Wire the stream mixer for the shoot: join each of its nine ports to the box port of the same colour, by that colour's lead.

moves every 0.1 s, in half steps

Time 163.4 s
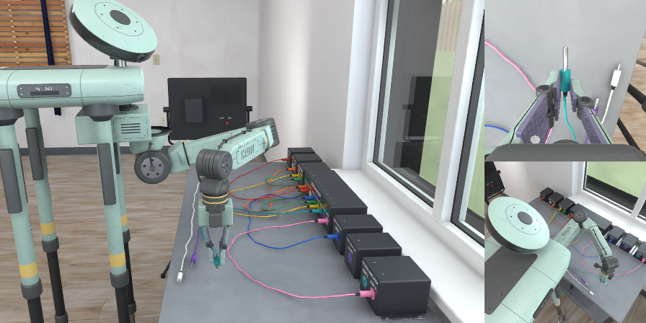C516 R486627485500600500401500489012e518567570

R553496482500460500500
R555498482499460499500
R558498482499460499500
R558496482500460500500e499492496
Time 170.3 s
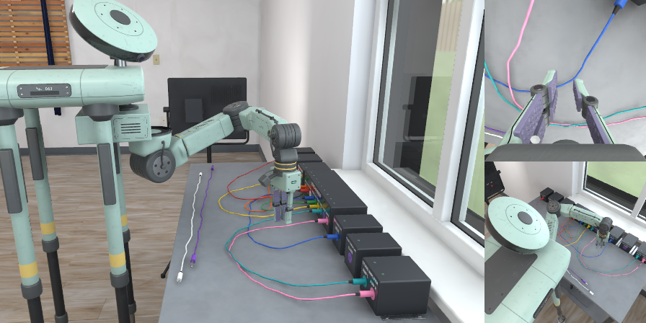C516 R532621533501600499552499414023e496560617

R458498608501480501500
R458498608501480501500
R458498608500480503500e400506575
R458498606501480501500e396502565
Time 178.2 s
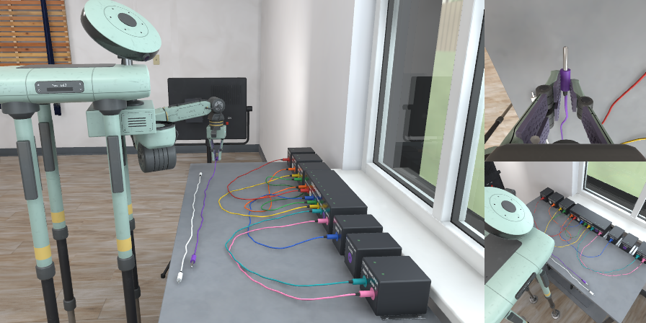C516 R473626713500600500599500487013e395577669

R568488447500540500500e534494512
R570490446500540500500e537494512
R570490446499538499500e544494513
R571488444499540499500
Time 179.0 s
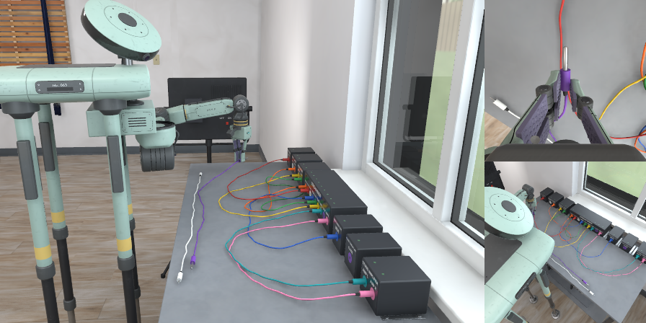C516 R501622691500600500577501436013e414576674

R560492438499538499500e551494506
R556494437500538500500e549496505
R553494437500538500500e548496503
R552494433500538500500e549496502
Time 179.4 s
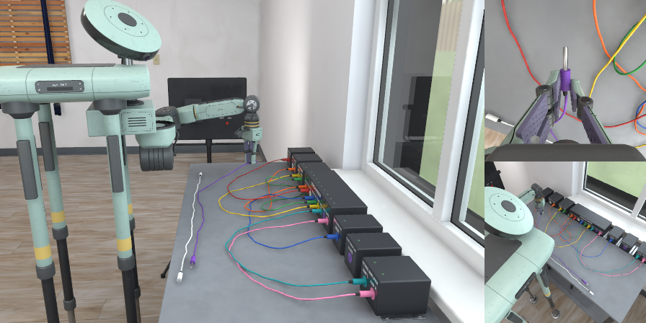C516 R513620678500600500556500417013e424574675

R549494427499536499500e548496500
R547496417499530499500e550498499
R546498407499520499500e555494496
R542500400500512500500e557494495
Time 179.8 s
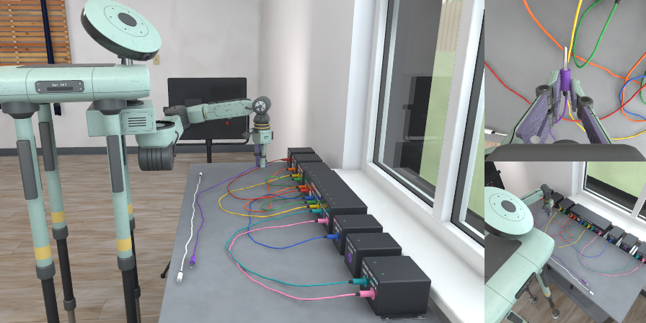C516 R523619661500600500538500407013e434573674

R538502396500510500500e559492492
R532502393500510500500e558494491
R527504390499510499500e557496489
R521504390499510499500e560498486
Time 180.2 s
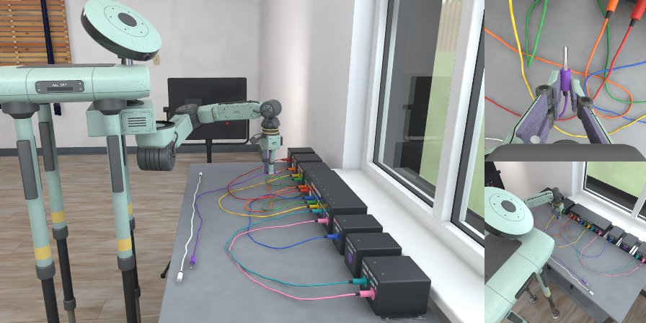C516 R530620639500600501531501405013e447572672

R518506390497510500500e564496482
R517506391499510501500e564492479
R517506388500510500500e570490474
R515506387499512499500e575496468
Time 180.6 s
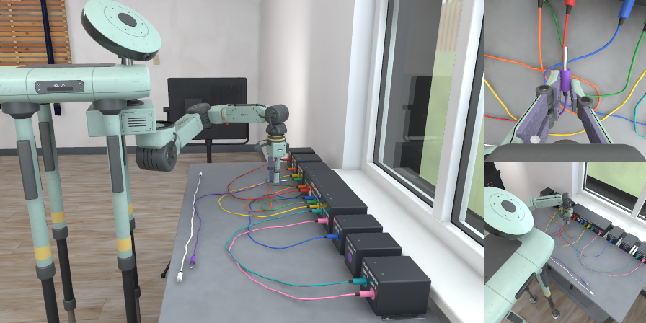C516 R533621616500600501524501403013e460570668

R517506388499512499500e575498465
R517508391497510500500e577494458
R517506386499510501500e581494451
R517506388500510500500e580492444
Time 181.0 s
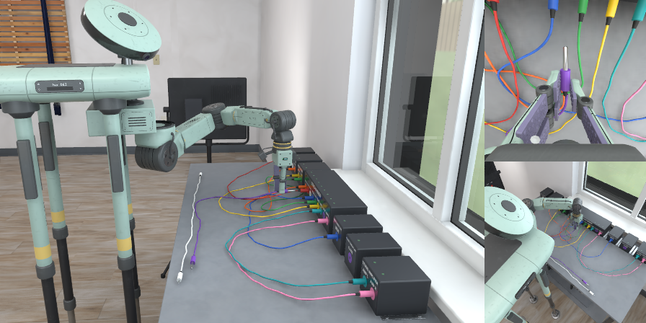C516 R536622596500600500517500402013e477569660

R517506388499510499500e576492440
R519508391499510499500
R519510394499510499500
R528522417499508499500
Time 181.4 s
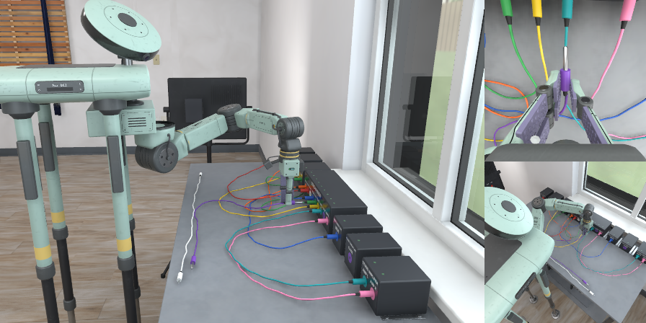C516 R540624570500600500509500400013e493568646

R540540452
R547544485e529522472
R545530500e516512485
R531514503
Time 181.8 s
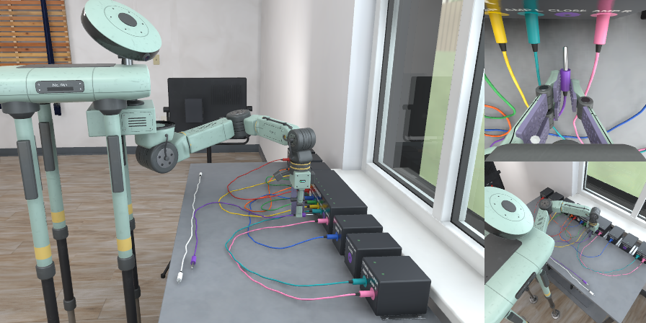C516 R549632564500600500507500400013e499572639

R517504503
hold
hold
hold
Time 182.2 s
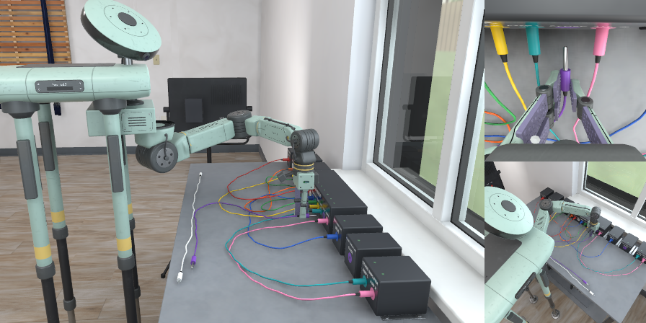C516 R551632564500600500507500400013e500573639

R511500500501502501500
R524500499
R528502497
R525500500
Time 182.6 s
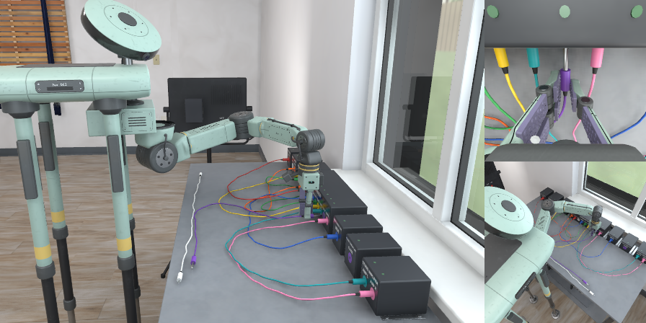C516 R555632564499600500506500400013e502573637

R524500502
R527500502
R530500502
R531500503
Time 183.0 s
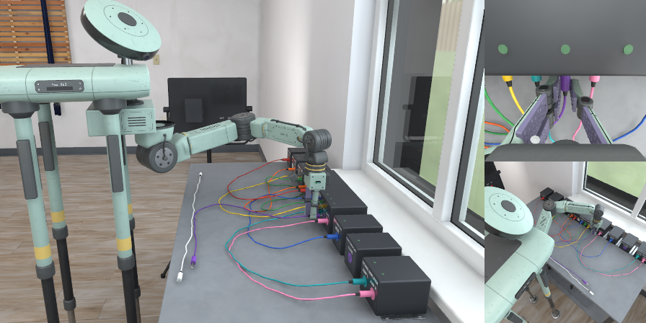C516 R561632564499600500506500400013e504574634

R533500502
R534500503e507498487
R530500502e504494490
hold
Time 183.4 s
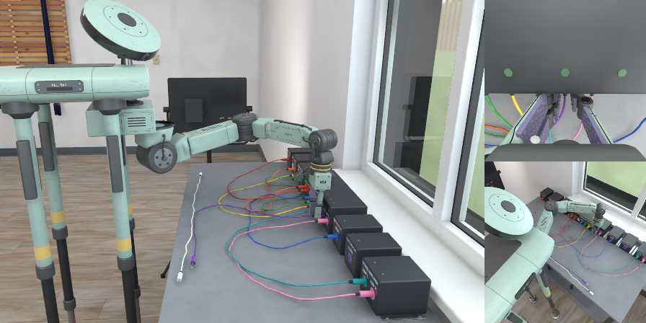C516 R564632564498600501506501400013e505574632

hold
hold
R506500500
R497500500
R494500500
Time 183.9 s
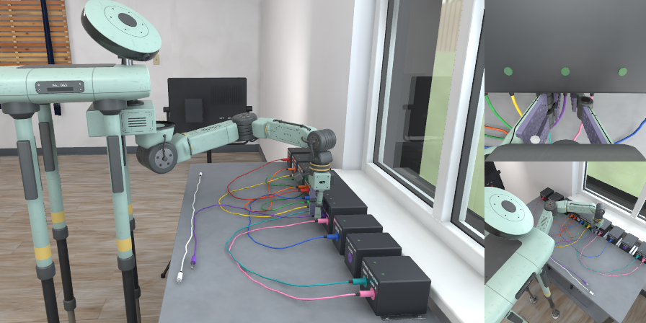C516 R564632564500600500507500400013e505574632

hold
R497498500
hold
R497498500500500500510
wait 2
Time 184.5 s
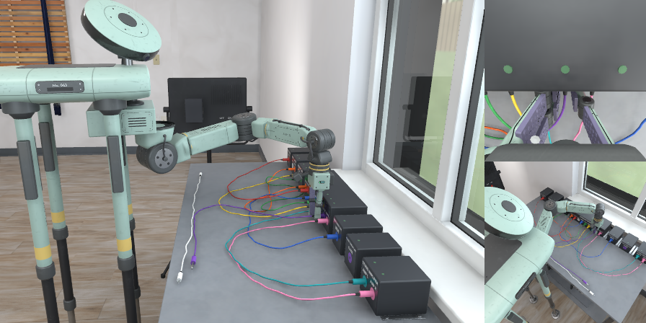C516 R563632564500600500506500400018e504574633

hold
R499496501
R492476500
R480456497500502500500
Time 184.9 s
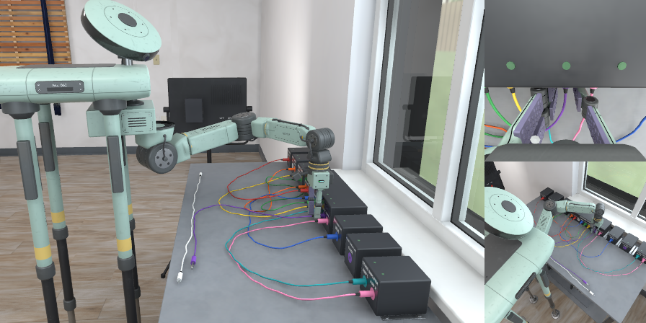C516 R563630564500600500507500400023e504573633

R456450495500514500500e483472517
R435460491500526500500e479476524
R421476479500536500500e483484520
R417490464501540501500e491492508
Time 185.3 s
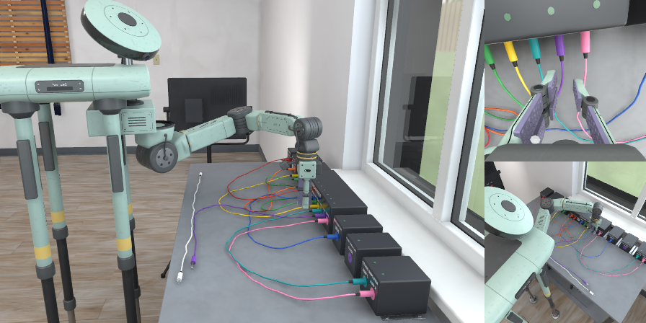C516 R551622562501600500491500400023e500568637

R418500454500540503500e499498501
R418502448500540503500
R420502447499540501500
R418504448500540500500
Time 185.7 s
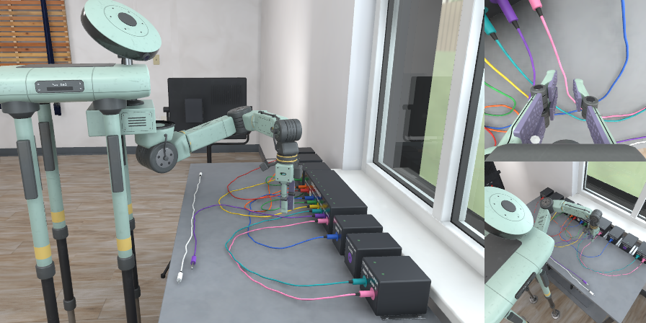C516 R534622552500600500463500407023e501568636

R420504450500540500500e513498479
R420502447500540503500e517496472
R420502447500540503500e520500469
R423502450499540501500e520500466
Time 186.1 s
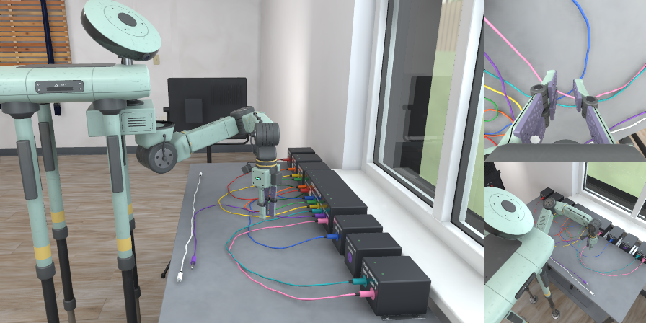C516 R520622543500600500441501419023e504568631

R418504448500540500500
R420502450500540500500
R418502448501540501500
R420502450500540503500
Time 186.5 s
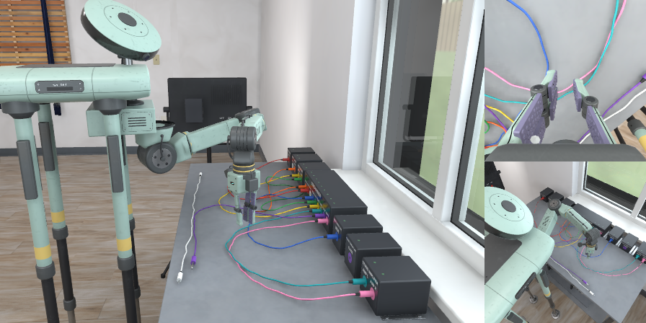C516 R501623531501600501419501442023e509568621

R418502448499540501500e523496432
R423504450499540501500e520494429
R421504448499540501500e519494422
R421508448499540501500
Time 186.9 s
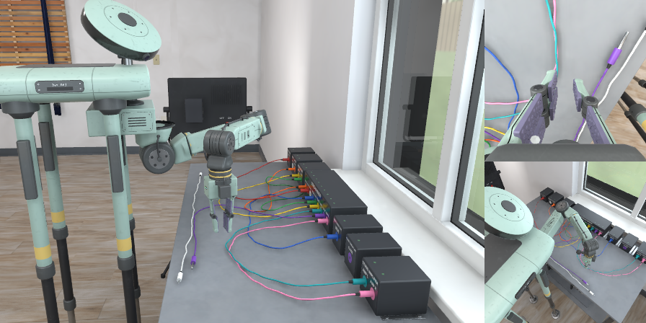C516 R484624521500600500405500468023e514567606

R423512453500538500500
R426518453500538500500
R438518460499532501500
R456516473499522501500
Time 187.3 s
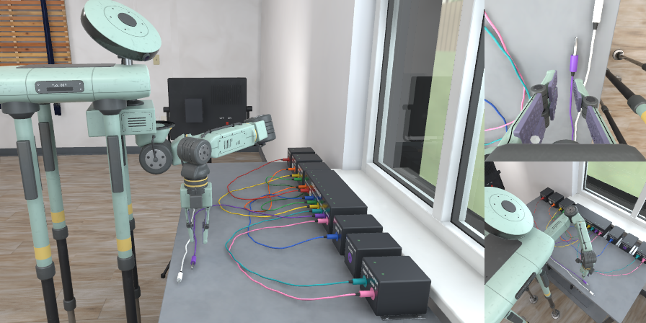C516 R469627511501600501400501494023e517568588

R478510486499512501500
R492504494
hold
hold
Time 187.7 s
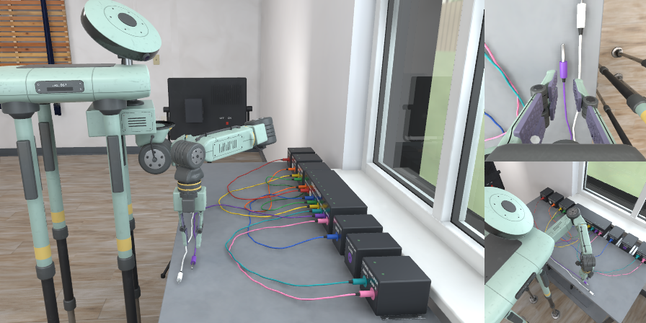C516 R466628509500600500400500499023e517569584

R501516501e500500503
R504532501500498500500
R506542503
R504544501500498500500
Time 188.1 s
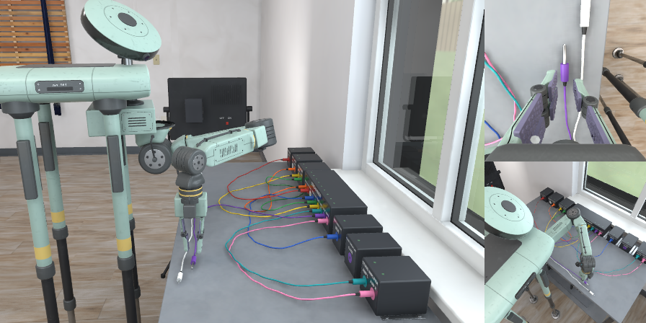C516 R467634509500600500400500498023e517570585

R503540500
R500534500
R500518500
hold
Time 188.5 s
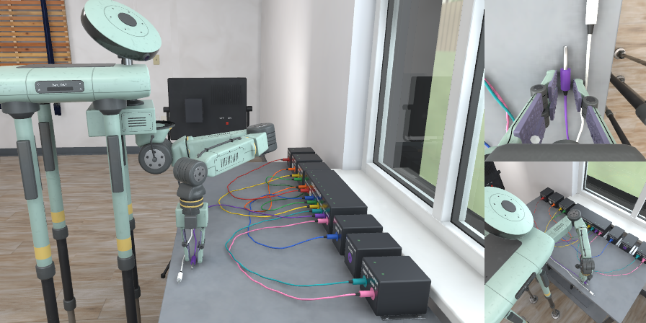C516 R467640510500600500400500498023e518574584

R500500500
hold
R500500500500500500477
hold
hold
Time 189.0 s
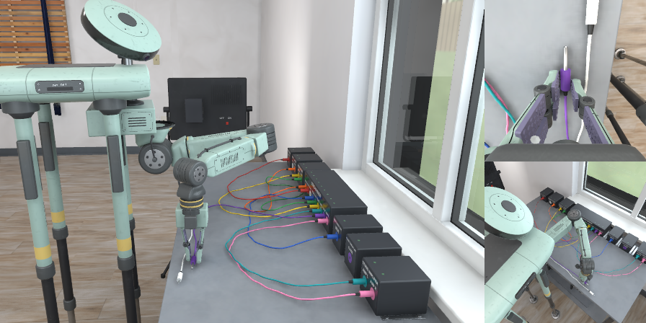C516 R467640510500600500400500498014e518574584

hold
hold
hold
hold
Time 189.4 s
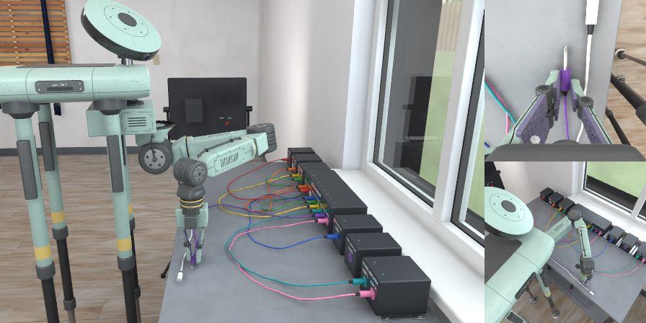C516 R467640510500600500400500498013e518574584

hold
R500496500
R500476500
R504454499500498500500
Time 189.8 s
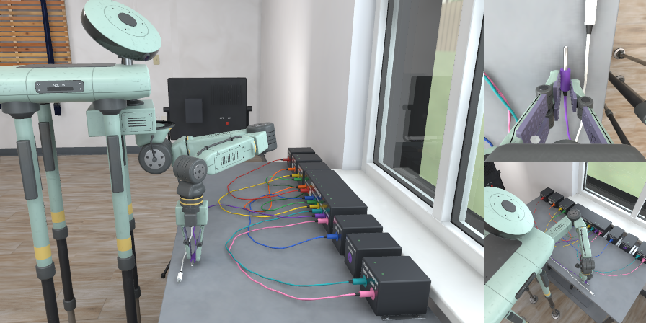C516 R467639510500600500400500498013e518573584

R518440496500490500500e494468514
R535442493500482500500e493466518
R548458492500472500500e494476523
R554478489500466500500e497488520
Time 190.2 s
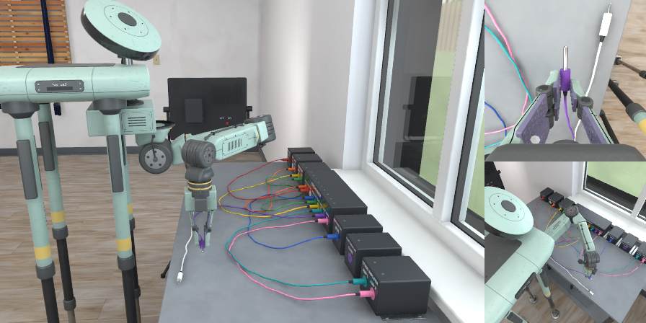C516 R475627508500600500402500483013e517567588

R560492489500462500500e497494517
R564496488500462500500e497494514
R567498488500460500500e497494514
R568498487500460500500
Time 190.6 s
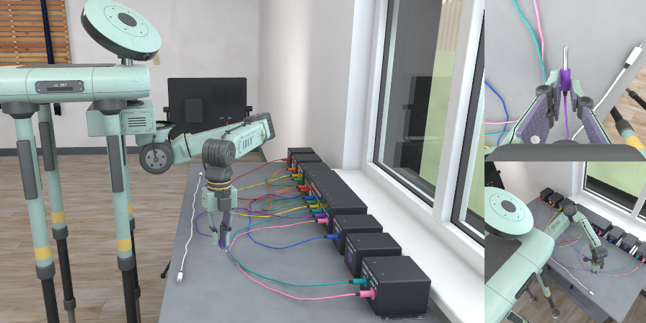C516 R488626506499600500410499456013e516566591

R567498488500460500500
R564498488500462497500
R567496488500462497500
R568496487499460499500
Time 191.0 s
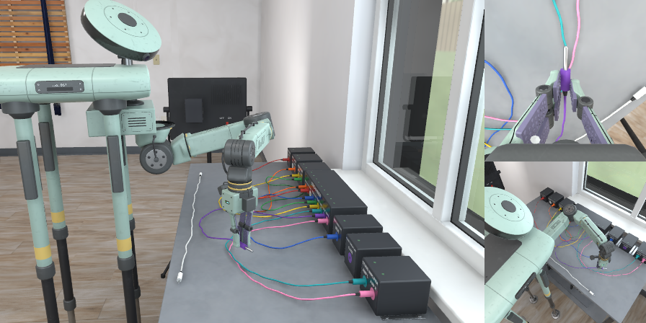C516 R502626503500600500426500433013e516566592

R565498486500462500500e499492499
R564498488500462500500
R565498486500460500500
R564498488499462499500
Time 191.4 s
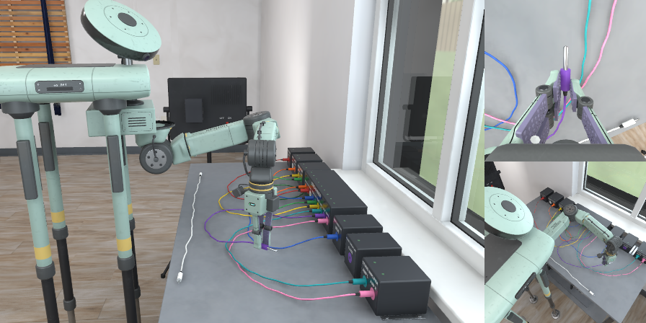C516 R515625500499600500447500415013e516565591

R567498488499462499500
R567498488500460497500e499494484
R565498486501460499500e499494482
R565496486500460500500e500498477
